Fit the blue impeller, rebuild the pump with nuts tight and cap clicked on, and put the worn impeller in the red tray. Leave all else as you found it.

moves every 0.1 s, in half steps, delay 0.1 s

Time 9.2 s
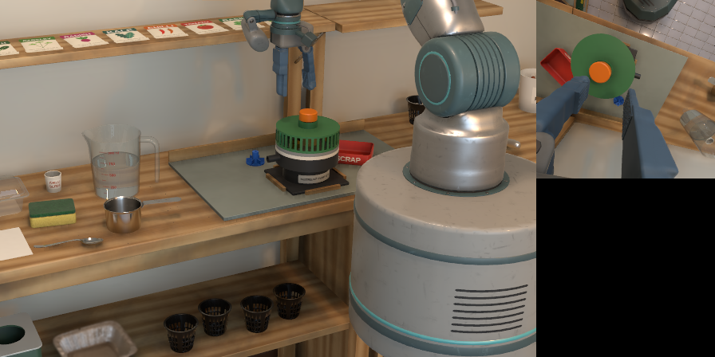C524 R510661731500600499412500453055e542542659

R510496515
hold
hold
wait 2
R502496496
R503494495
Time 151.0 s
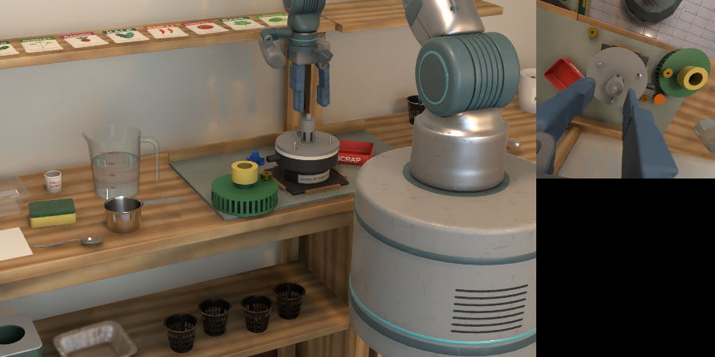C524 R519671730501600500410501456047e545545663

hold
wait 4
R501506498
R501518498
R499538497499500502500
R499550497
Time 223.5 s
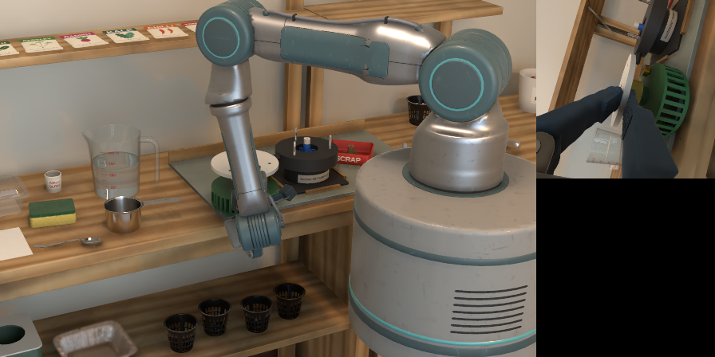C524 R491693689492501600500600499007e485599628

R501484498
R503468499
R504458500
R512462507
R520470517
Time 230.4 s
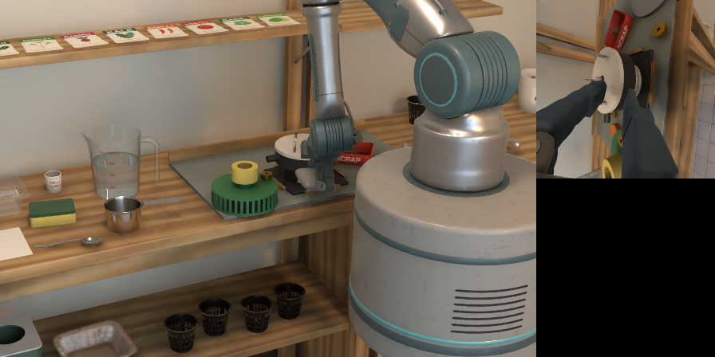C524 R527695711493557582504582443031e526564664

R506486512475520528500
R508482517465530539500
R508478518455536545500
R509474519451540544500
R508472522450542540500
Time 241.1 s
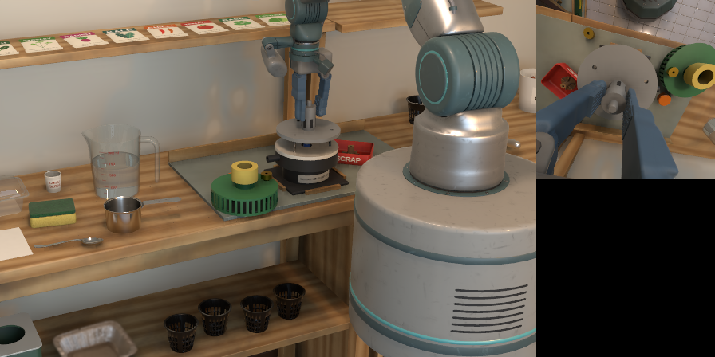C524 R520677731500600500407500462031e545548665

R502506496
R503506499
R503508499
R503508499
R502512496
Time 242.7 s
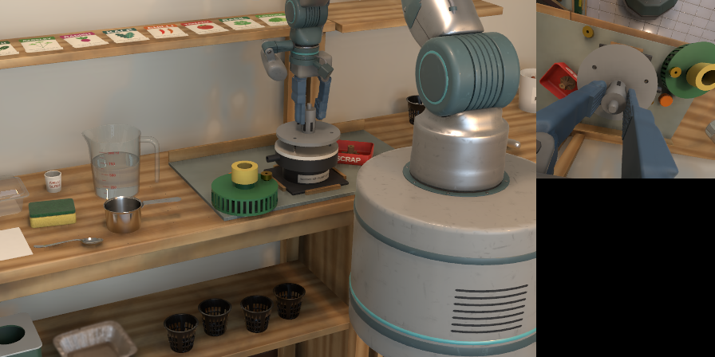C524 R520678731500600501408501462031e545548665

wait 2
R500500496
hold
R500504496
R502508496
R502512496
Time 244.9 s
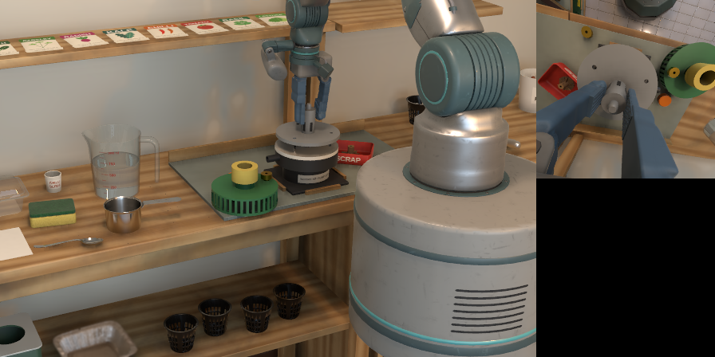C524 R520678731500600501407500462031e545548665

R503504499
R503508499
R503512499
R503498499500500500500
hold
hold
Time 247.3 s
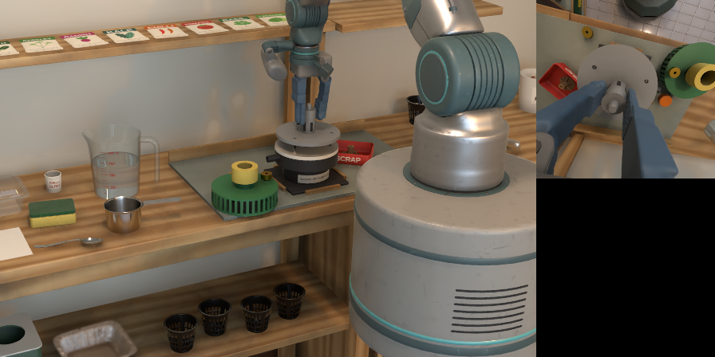C524 R520679731500600501407500462031e545549665

R498502499
hold
hold
R503504499
R504502502
hold
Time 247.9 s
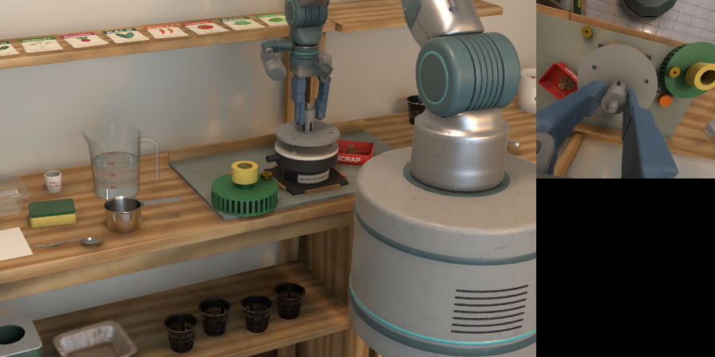C524 R520678731500600501407500462031e545549665

R507502499
hold
R507502494
R505502493
R504502491
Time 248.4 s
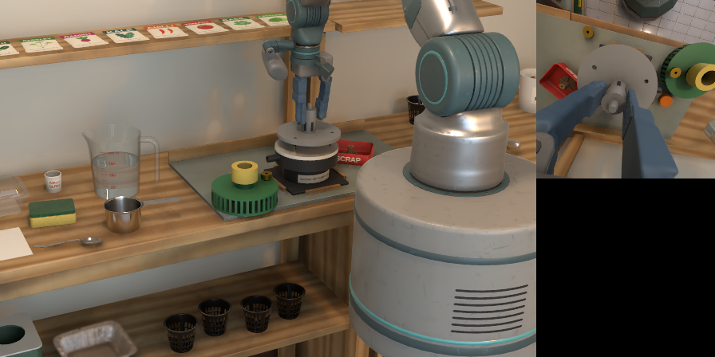C524 R521678731500600501408500462031e545549665

hold
R499504491
R498502490
R497502492
R497504497
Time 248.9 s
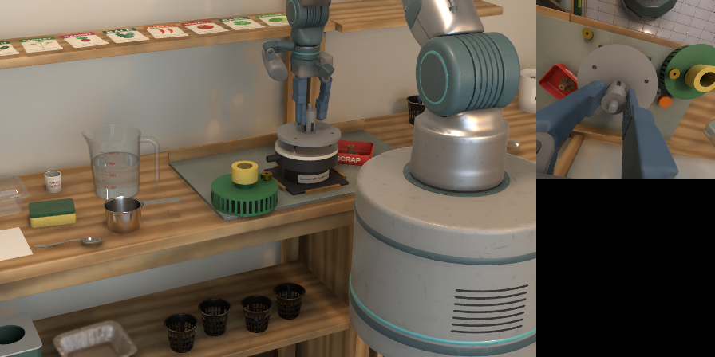C524 R520678730500600501408500462031e545548665

R496504498
R496502498
R497502501
R497502503
hold
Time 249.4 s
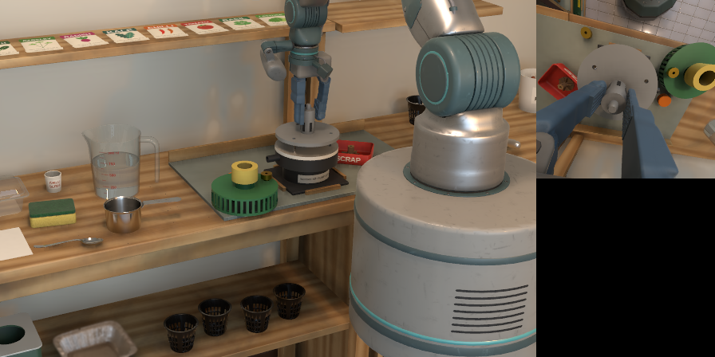C524 R520678730500600501407500462031e545548665

R499502502
hold
R503500503
hold
R504502502
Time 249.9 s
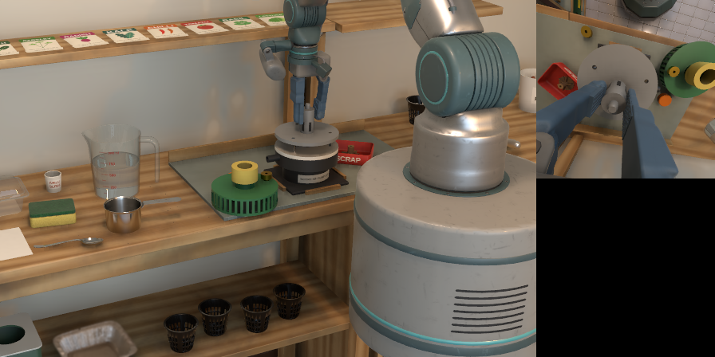C524 R519679731500600500407500462031e545549665

R504502500
R506502500
R508500501
R508502501
R510502502
R507502499
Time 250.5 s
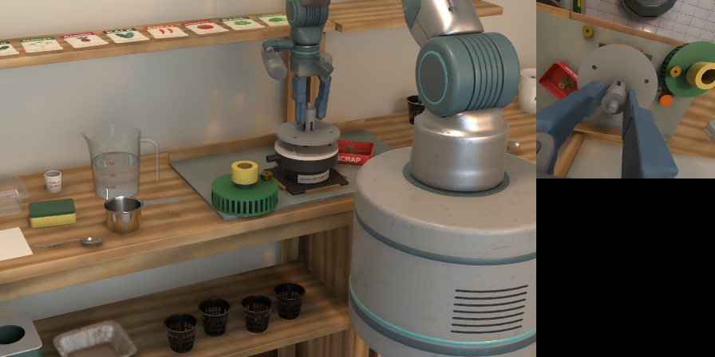C524 R520678732500600501407500462031e545549666

R509502495
R507502492
hold
R510502491
R513502490
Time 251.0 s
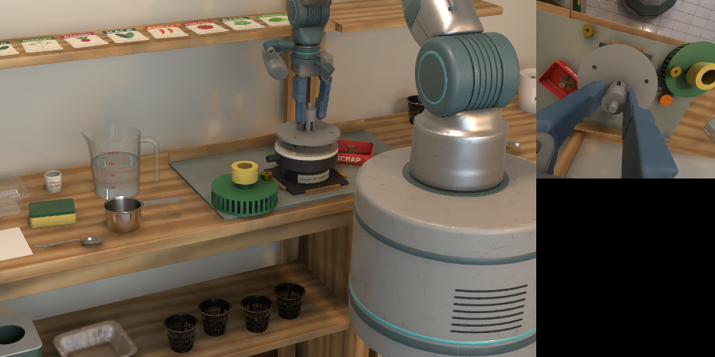C524 R520678731499600501408500461031e546549665

R512502488
hold
R500502494
R500502496499498502500
R499502497
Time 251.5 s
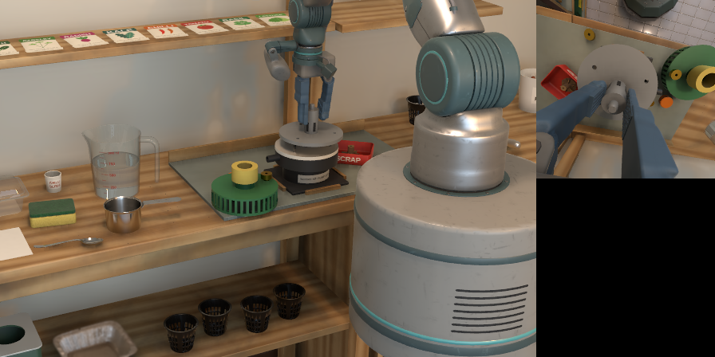C524 R522678730500600501408500462031e546548665

R500502496499498502500
hold
hold
R502504496
hold
R502502496
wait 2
R501502494
R499502491
hold
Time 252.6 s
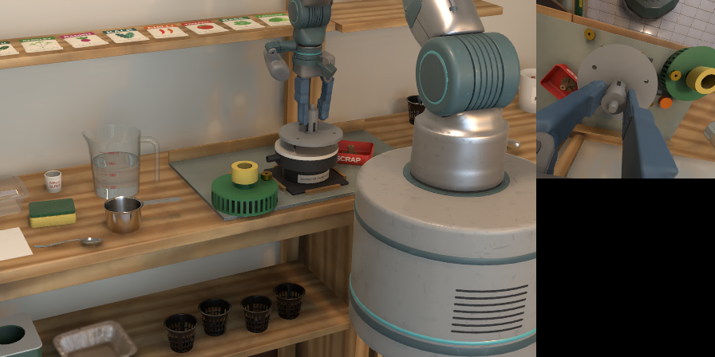C524 R522678730500600501408500461031e546548665

R499502493499502502500
R498502495
R498502495
R497502497
R496502498
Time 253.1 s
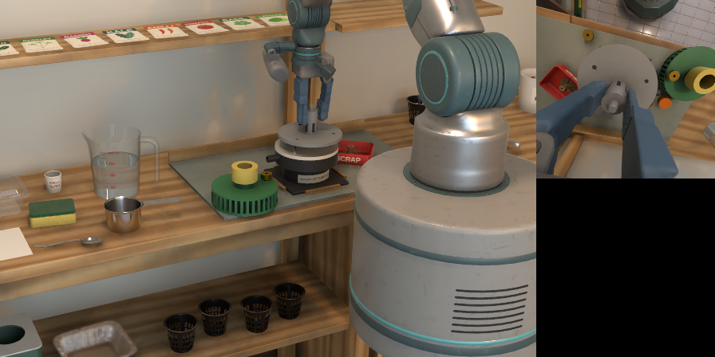C524 R521678729500600501408500461031e546548665

hold
R497502501
R497502501
R499502502
hold
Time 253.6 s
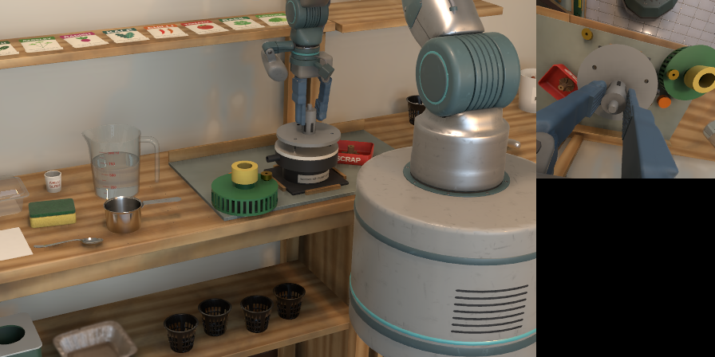C524 R520679730500600501408501462031e545548665

R499500502
hold
R502502501
R504502502
R503502503
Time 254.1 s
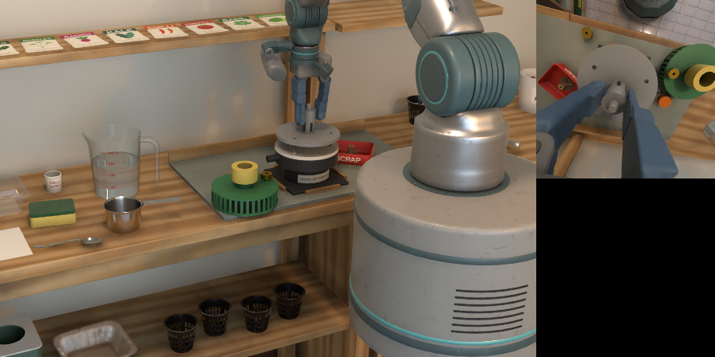C524 R520679730500600501408500462031e545548665

R503502503
R506500502
R506500502
hold
R504502500
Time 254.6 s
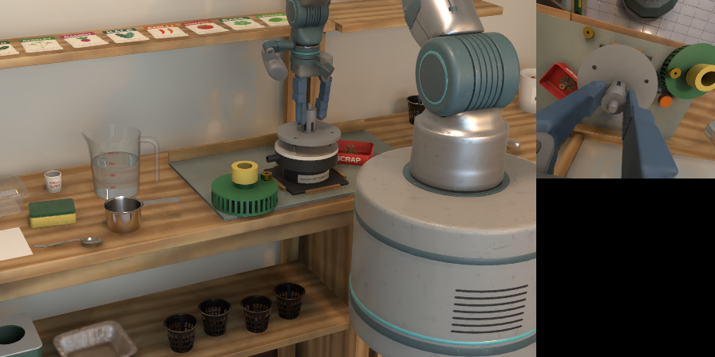C524 R521678731500600500408500462031e545549665

hold
R505500498
R505500498
R506502496
R506502496
R506502496
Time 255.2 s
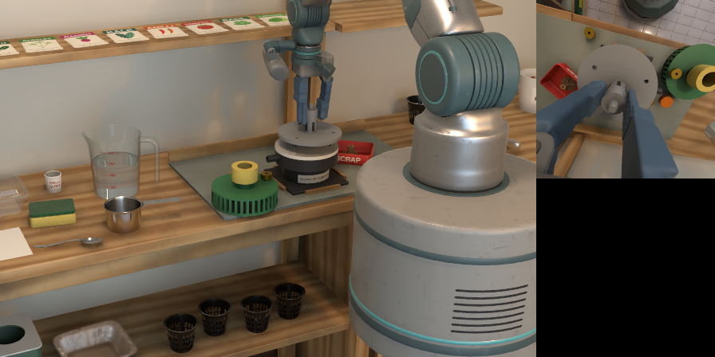C524 R521679731500600501408501461031e546549665

R505500493
hold
R502502494
R501502492
hold
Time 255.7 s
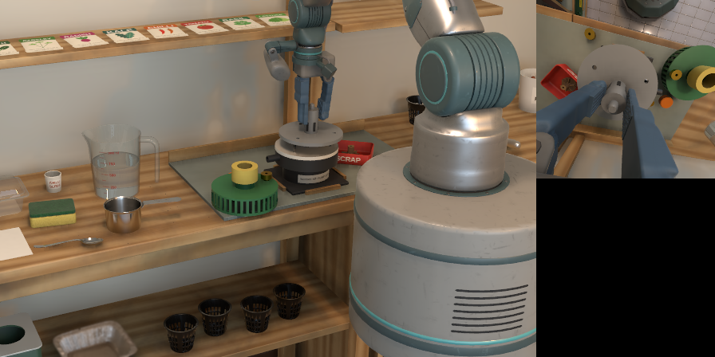C524 R522679730500600501408501461031e546548665

R499502493
R497502492
R496502494
R495502496
R496502498
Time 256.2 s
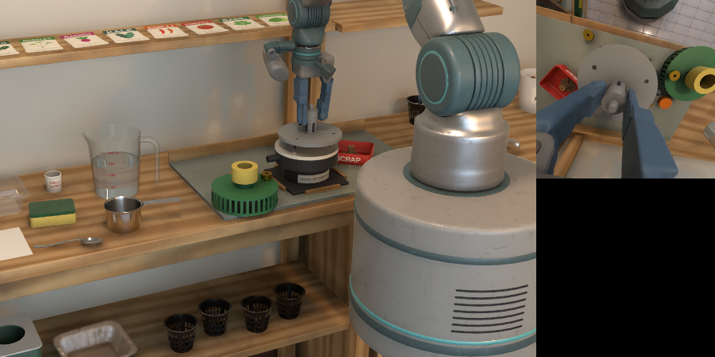C524 R521679730500600501408501461031e546548665

R497502501
R500502504
R503500503499502502500
R503502499499504502500
R503502497499500502500
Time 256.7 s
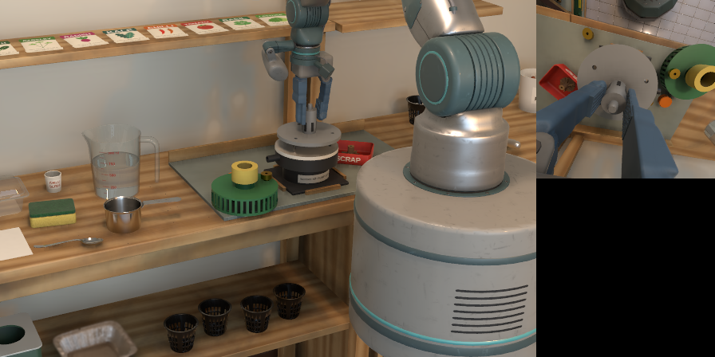C524 R521679730500600501407500462031e545549665

R505502498499494502500
R503500497499492502500
R503500497499498502500
R503502499501506503500
R503502499501508503500
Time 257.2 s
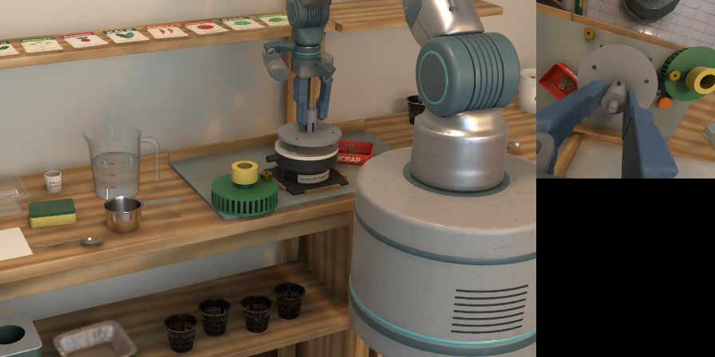C524 R521678730500600501408500460031e546548665

R502502496499502502500
R502502494499496502500
R502500494499494502500
R500500494
R500502496499502502500
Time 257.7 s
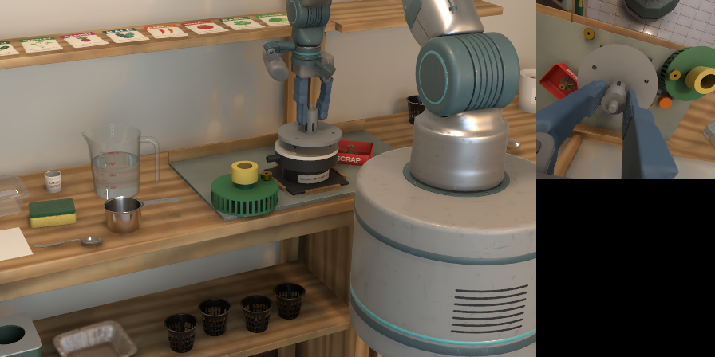C524 R521679730500600501408500460031e546548665

R502502496499508502500
R501502498
R499502497499498502500
R500500496499492502500
R499500497
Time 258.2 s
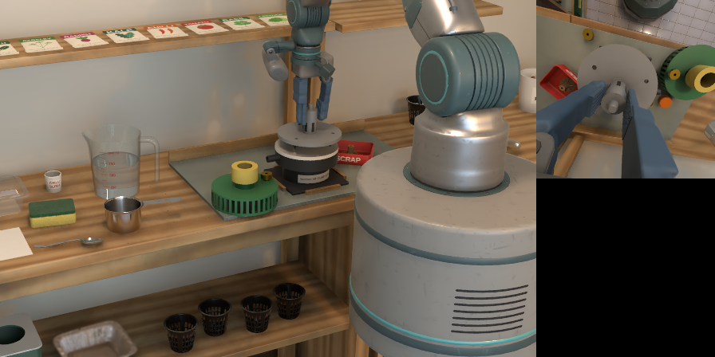C524 R521679730500600501408501461031e545548665

R500502500499502502500
R499502502501506503500
R501502503501506503500
R502500501499500502500
R503500499499494502500
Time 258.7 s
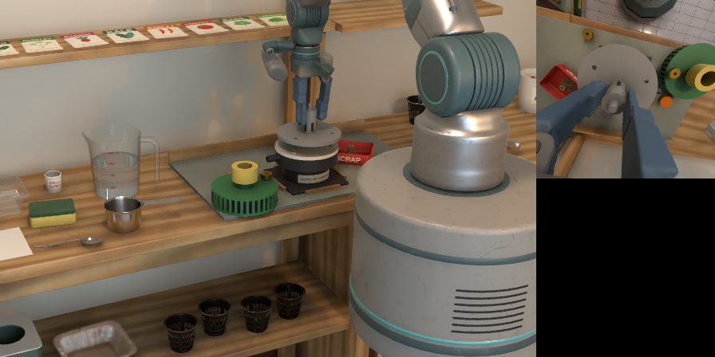C524 R521679730500600501407500463031e545549665

R503502499499492502500
R503502499501498503500
R505500498501506503500
R503500497
R503502497499502502500
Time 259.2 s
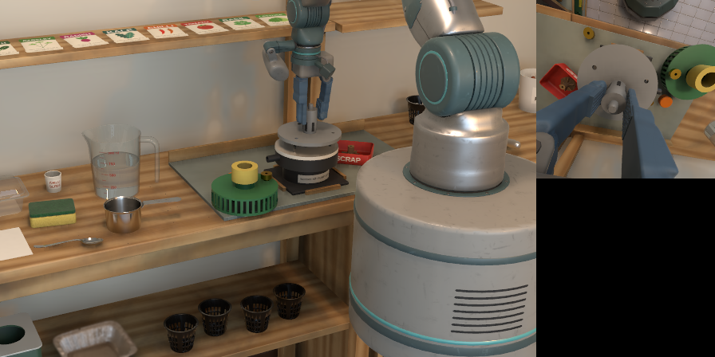C524 R521678731500600501407500462031e546548665

R503502493499496502500
R503502493499494502500
R501500492
R501502494499504502500
R498502495499508502500
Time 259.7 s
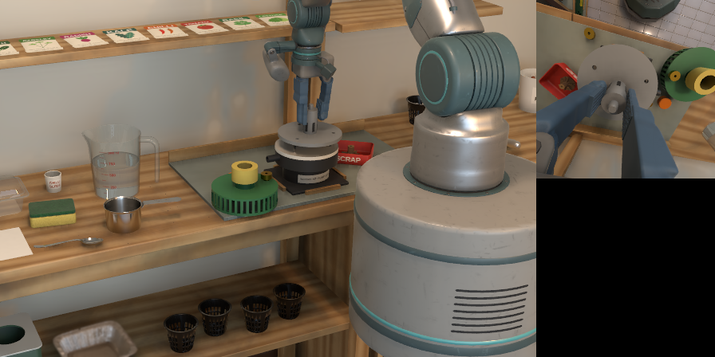C524 R521679730500600501408501460031e546548665

hold
R498500499499498502500
R498500499499492502500
hold
R499502502501502503500
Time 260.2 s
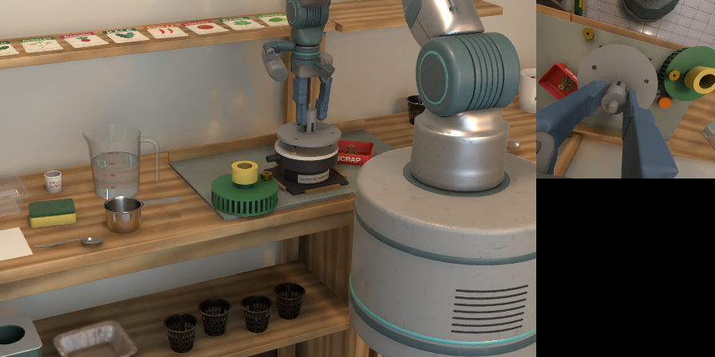C524 R521679730500600501408500460031e545548665

R501502503501508503500
R501502503
R502500501499498502500
R504500502499494502500
R504502500499494502500
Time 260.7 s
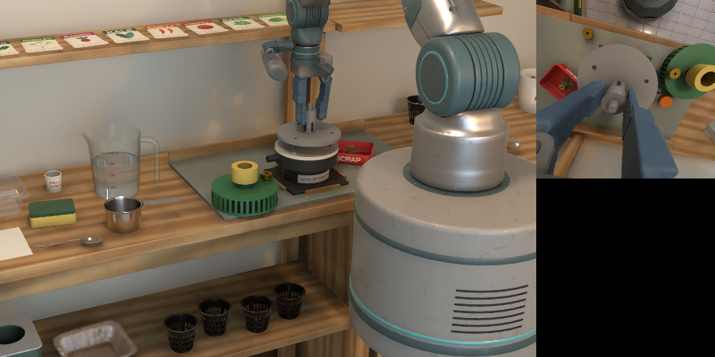C524 R521679730500600501407501462031e545549665

R504500500499500502500
R504500500501506503500
R505500498
R504502495499500502500
R505502493499496502500
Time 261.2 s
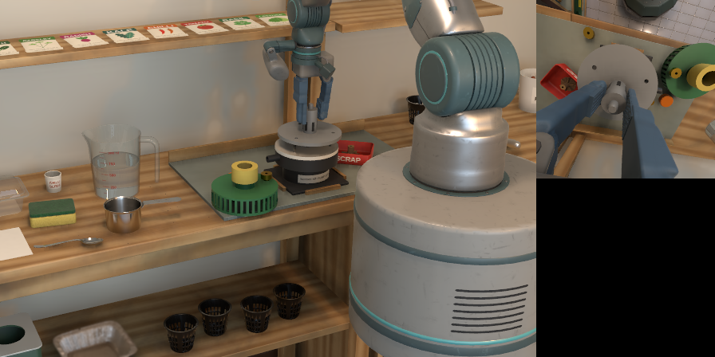C524 R521678731500600501407500462031e546548665

R505500493499494502500
R503500493499498502500
R503502493499506502500
R502502495499508502500
R500500496
